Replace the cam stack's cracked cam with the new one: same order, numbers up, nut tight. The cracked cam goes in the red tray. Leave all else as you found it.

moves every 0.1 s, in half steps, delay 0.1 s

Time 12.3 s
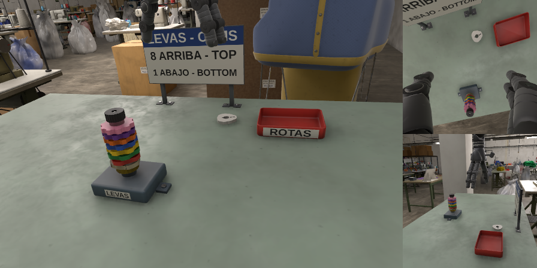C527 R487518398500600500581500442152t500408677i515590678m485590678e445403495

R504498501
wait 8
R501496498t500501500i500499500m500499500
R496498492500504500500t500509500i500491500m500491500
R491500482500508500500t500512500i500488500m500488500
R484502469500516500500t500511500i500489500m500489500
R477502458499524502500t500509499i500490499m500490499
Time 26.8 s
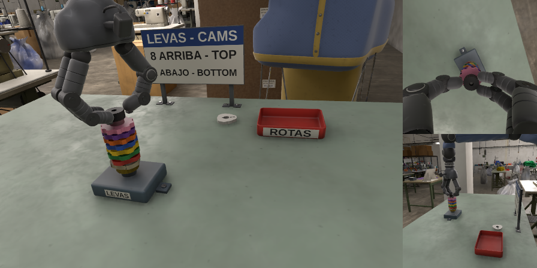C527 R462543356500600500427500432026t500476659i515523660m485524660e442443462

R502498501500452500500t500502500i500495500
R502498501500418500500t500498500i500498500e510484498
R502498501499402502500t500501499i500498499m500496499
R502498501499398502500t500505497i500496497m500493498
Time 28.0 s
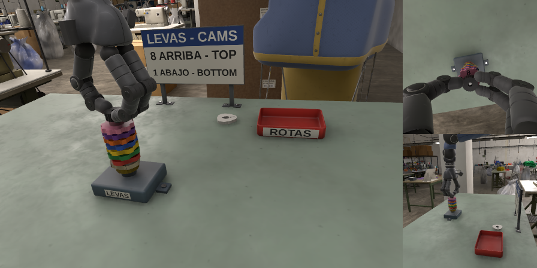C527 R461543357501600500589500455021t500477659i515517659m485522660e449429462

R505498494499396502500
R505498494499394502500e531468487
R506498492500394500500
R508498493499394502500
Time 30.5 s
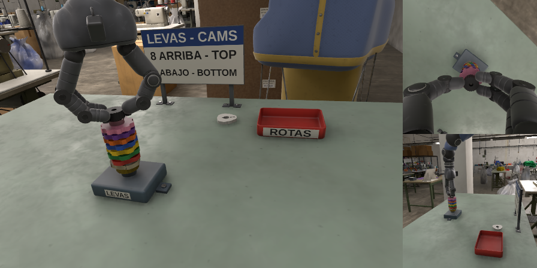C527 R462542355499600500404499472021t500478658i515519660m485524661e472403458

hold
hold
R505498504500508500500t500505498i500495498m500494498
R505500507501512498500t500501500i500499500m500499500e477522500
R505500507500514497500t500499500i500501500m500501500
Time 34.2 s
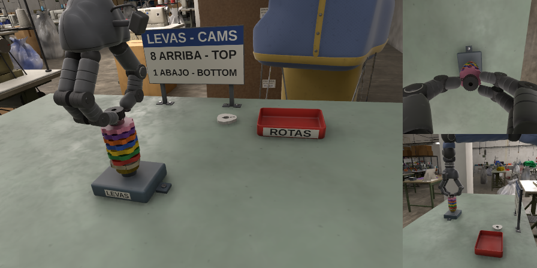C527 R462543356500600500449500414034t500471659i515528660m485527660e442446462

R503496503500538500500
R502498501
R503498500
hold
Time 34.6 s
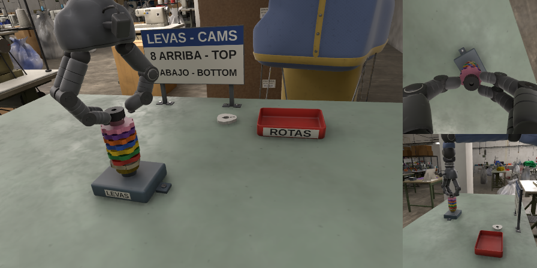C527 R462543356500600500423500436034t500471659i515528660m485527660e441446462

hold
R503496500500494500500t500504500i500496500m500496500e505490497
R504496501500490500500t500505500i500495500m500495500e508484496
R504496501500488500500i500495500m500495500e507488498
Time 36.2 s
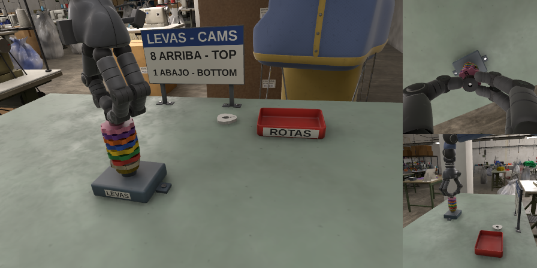C527 R461543357500600500574500433021t500476658i515518659m485522660e448430462

R502496494500398500500
R503496493500396500500
R505496491500394500500e532468489
R508496491499394502500e536464488
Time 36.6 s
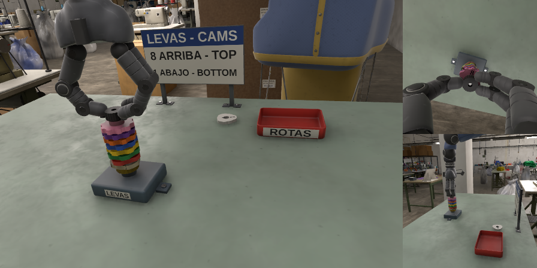C527 R461543357500600500600500501021t500476658i515518659m485522660e452424462

R509496492499392502500e536466488
R509496492499392502500e535470485
R512496492500392500500e538470485
R513496493500390500500e541470484
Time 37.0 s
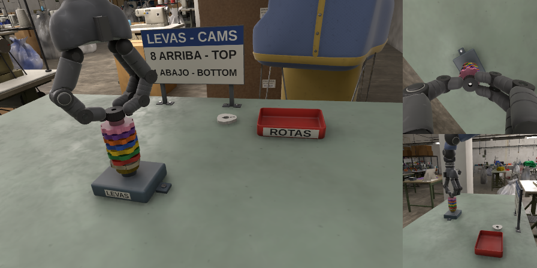C527 R460542356500600500570500572022t500476658i515518659m485522660e459415461

R515496494499388502500e541470484
R515496497499388502500e543470485
R517496498499392502500e543472485
R516498500498398499500e533480488
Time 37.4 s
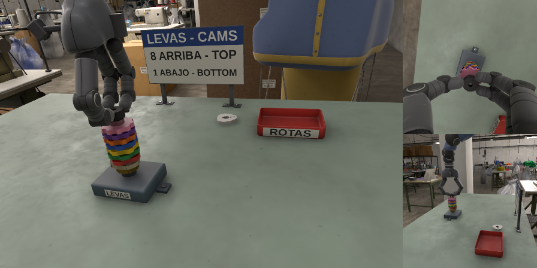C527 R460542355500600500496500600022t500477658i515519659m485523660e467407459

R517498501498402499500e515494491
R516498503500402500500e502504494
R515498504500402500500e498508496
R515498504498402499500e497506497
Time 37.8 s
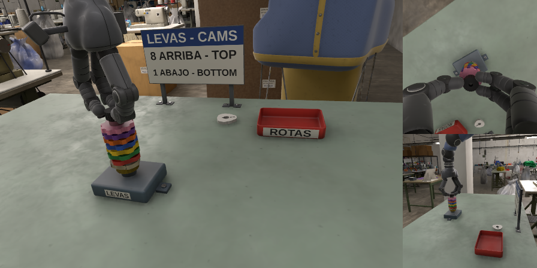C527 R461542355500600500429500571022t500477658i515519659m485523660e472404458

R513498506498402499500e494506498
R512498507500404500500e495508496
R509498508500404500500e495510496
R509498508500424500500e494510498
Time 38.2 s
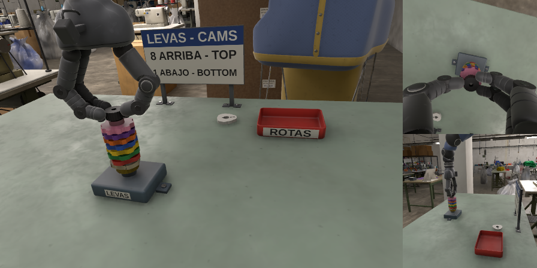C527 R462542355500600500400500507022t500478658i515520659m485524660e473403458

R508498506498462499500
Ri500492497m500490496
hold
hold
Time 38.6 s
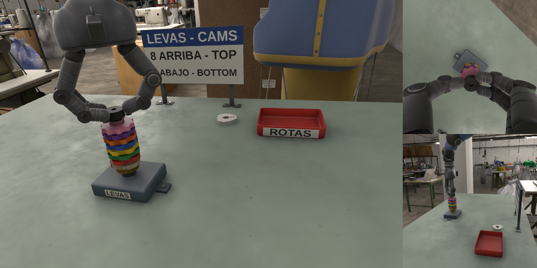C527 R462542355500600500404500472022t500478658i515520659m485524660e472403459

R504496501500500500500
hold
hold
R503498503
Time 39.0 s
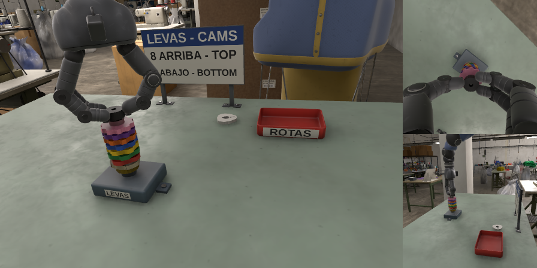C527 R462542355500600500404500471021t500478658i515519659m485524660e472403458

R503498500500500500500
hold
hold
hold
R505498504500508500500t500506497i500496498m500493497
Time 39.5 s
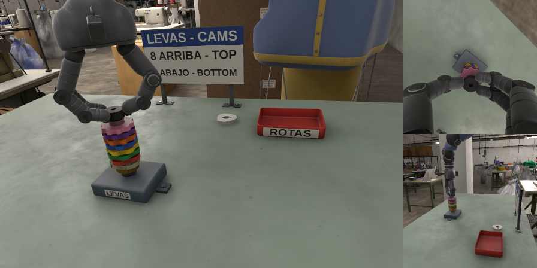C527 R462542355499600500404499471021t500478658i515518659m485523660e472403458

R506498505501514498500t500502499i500499499m500498499e480520499
R506498505501514498500t500499500i500501500m500501500e478522498
R505498507501520498500t500497500i500502500m500502500
R505498504500554500500t500496500i500503500m500503500
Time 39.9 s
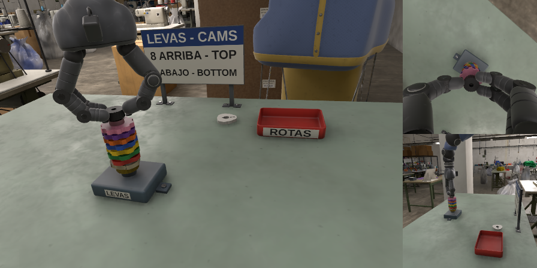C527 R462542355500600500402500478023t500477658i515520659m485525660e470405459

R503498503500590500500t500495500i500503500m500503500
R502498501500610500500i500502500m500503500
R502498501500614500500t500498500i500501499m500501500
R504498501500612500500m500499500
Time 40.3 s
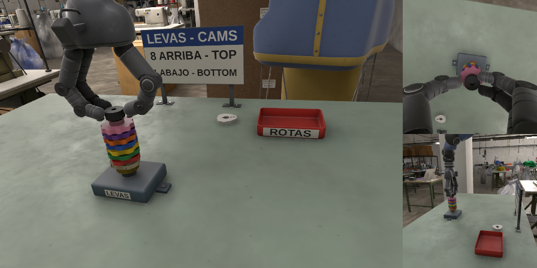C527 R462542355500600500406500533031t500472658i515524660m485528660e463411460

R504498498500608500500
R504498498502606501500
R503498500502606501500e479540494
R503498500500606500500
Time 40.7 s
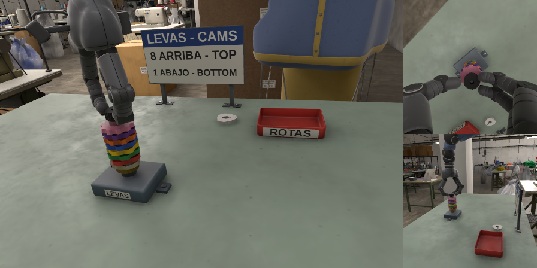C527 R462542355500600500459500591032t500472658i515525659m485528660e455419461

R502496501500604500500
R502498501500604500500i500499500
R502498501500602500500e484536495
R502498501500602500500i500502500
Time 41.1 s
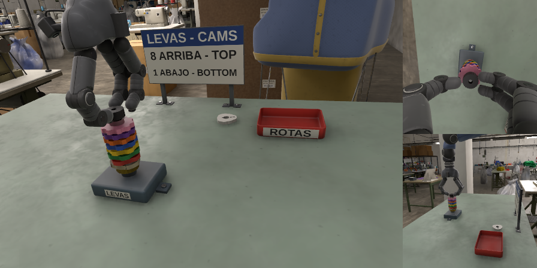C527 R462542355500600499535501594032t500472658i515525659m485528660e450427462

R502496501500600500500i500502501
R503498503501602498500
R502498501503600500500i500501501e492532491
R504498501502600501500
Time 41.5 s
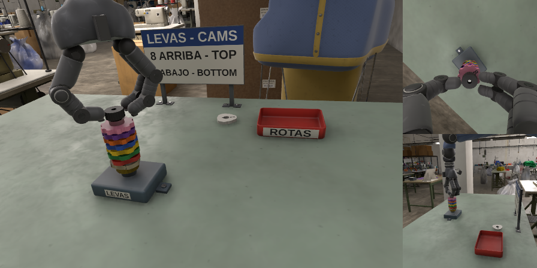C527 R461542355500600499589500545033t500472658i515526660m485528660e446434462

R504496501502600501500
R503496503500602500500
R503498503500602500500e491530495
R503498503500600500500
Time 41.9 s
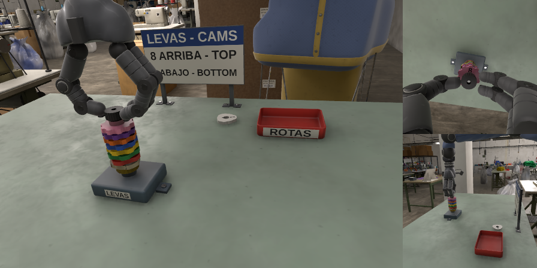C527 R461542355500600500596500472033t500471658i515526660m485528660e444440462

R504498501500598500500
R504498501500598500500e495524493
R506498499500598500500e499514494
R506498502500596500500e501506496
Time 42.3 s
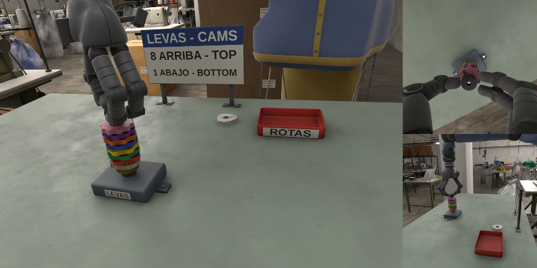C527 R461542356500600500552500415033t500471658i515526660m485528660e442445462

R506496502500596500500e502506494
R504496501500596500500e502506494
R503498500500596500500e502506494
R503498500500596500500e502506494
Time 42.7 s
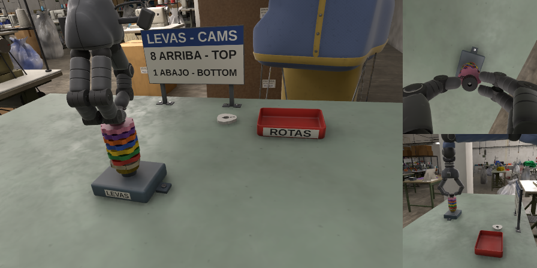C527 R462542356500600500483500401033t500472658i515526660m485528660e442445462

R504496501500596500500e502504494
R504498501500576500500
R504496501500538500500
hold
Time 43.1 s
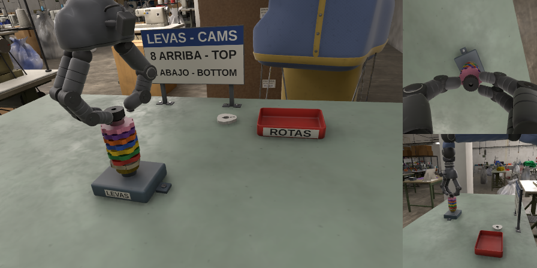C527 R462542356500600500426500432033t500472658i515526660m485528660e442445462

hold
hold
R502496501500494500500t500505501i500495500m500495500e505492497
R503498503500490500500e508480499
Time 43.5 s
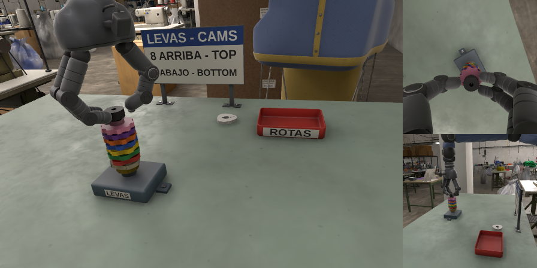C527 R462542356500600500424500435033t500472658i515526660m485527660e442446462

R503496503500488500500i500495500m500495500e507488498
R503498503500482500500t500503500i500495500m500499500
R502498501500452500500t500503499i500495500
R502498501499418502500t500498499i500500499m500499499
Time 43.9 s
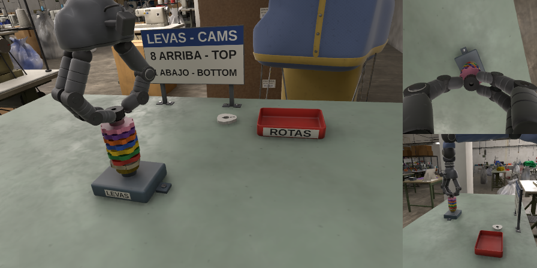C527 R462542356501600500433501426024t500477659i515521660m485524661e443442462

R502496501499402502500t500501498i500498498m500496498e511478496
R502496501500400500500t500505496i500496497m500493497
R502496501500398500500t500509496i500493497m500492497e515474494
R502496501500398500500
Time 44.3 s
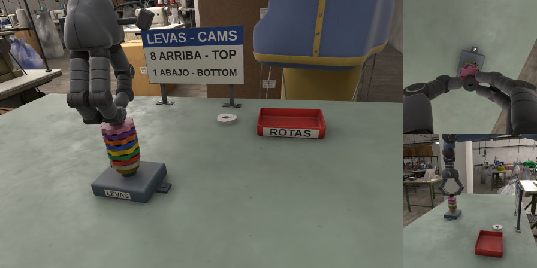C527 R462542356500600500498500400022t500476658i515519659m485523660e444438462

R503496500500400500500t500509496m500492497
R501496498500400500500t500509496i500494498e518474494
R503496497500398500500
R503496497499398502500
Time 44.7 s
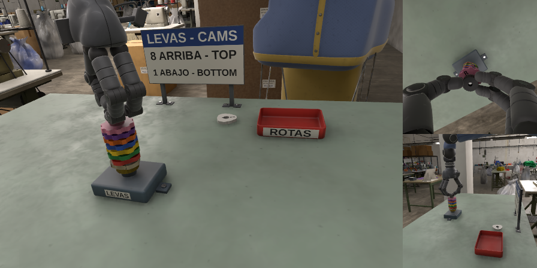C527 R461542356501600500567500425021t500477658i515518659m485522660e447432463

R503496497499398502500e523472493
R504496495500396500500
R504496495500394500500
R505496494499394502500e530468488
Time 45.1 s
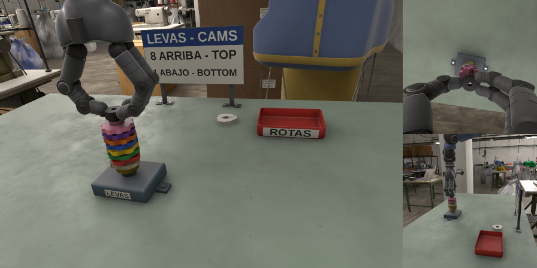C527 R461542356501600500600499492021t500476658i515518659m485522660e451425462

R505496494499394502500e534464486
R508496493499394502500e535468485
R509496495499394502500e535470485
R511496493499392502500e537470486
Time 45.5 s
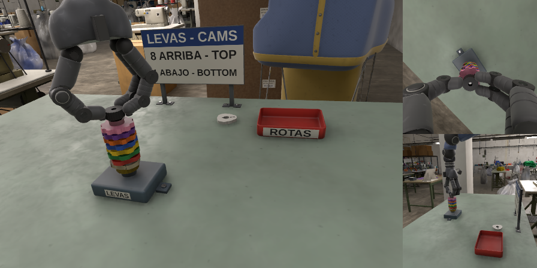C527 R460542356501600500576499565021t500476658i515518659m485522660e457417461

R512498494499390502500e540468486
R514496496499388502500e540470486
R514498496500388500500e543470485
R514498498498392499500e543472485
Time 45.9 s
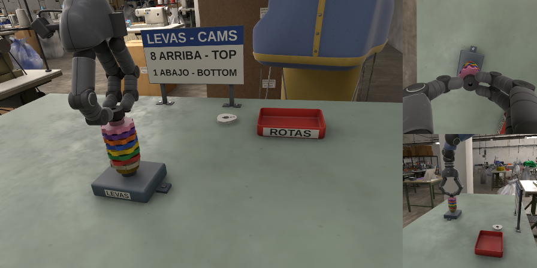C527 R460542355500600500506500600022t500477658i515519659m485522660e465409459

R516498500498398499500e532482490
R514498501497400500500e513496493
R513498503499402502500e499504494
R513498503500404500500m500490495e497508495
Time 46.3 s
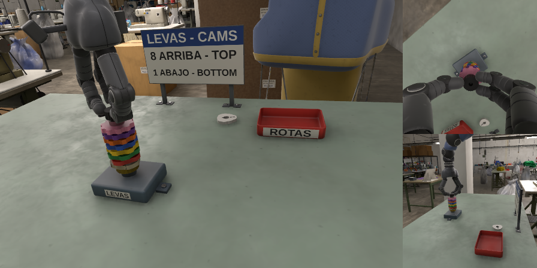C527 R461542355500600500436500577022t500477658i515519660m485523661e472403458

R513498503498404499500e495508496
R512498504498402499500e494508498
R511498506500402500500e494510495
R511498506500404500500e494510495
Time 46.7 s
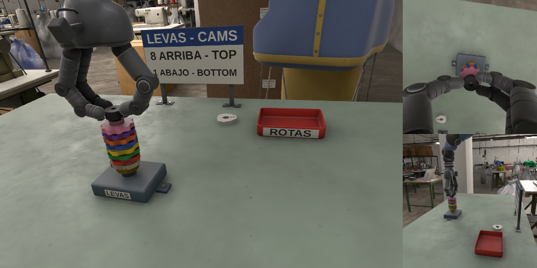C527 R461542355500600500401500515022t500477658i515520660m485523661e473403458

R509498505501426498500e495510496
R509498505501462498500
R507498503
hold
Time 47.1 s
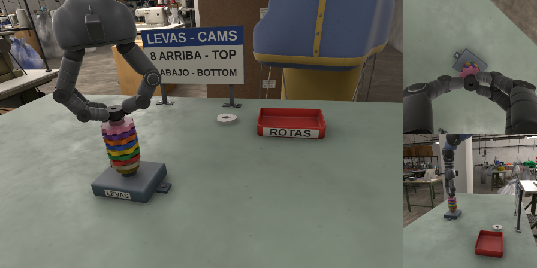C527 R462542355500600500404500472021t500478658i515520660m485523661e473403458

hold
R502496501500500500500
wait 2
R504496501
R502498501500500500500
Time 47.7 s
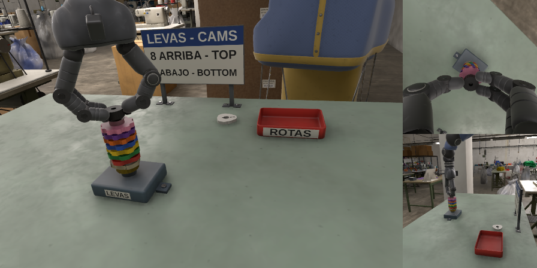C527 R462542355499600500404500472021t500477658i515519660m485523661e473403458

hold
hold
hold
R503498500500500500500
hold
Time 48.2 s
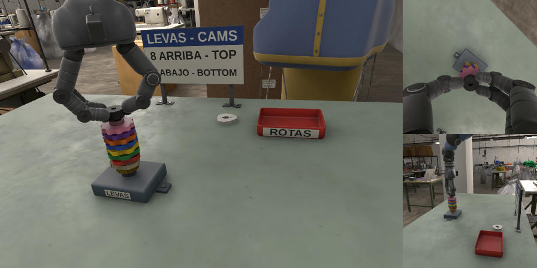C527 R461542355499600500404499471021t500477658i515519660m485523660e473403458

hold
hold
R505498504501508498500t500507497i500495498m500492496
R506498505501514498500t500503499i500498499m500497499e479520501
R506498505501514498500t500499500i500501500m500501500
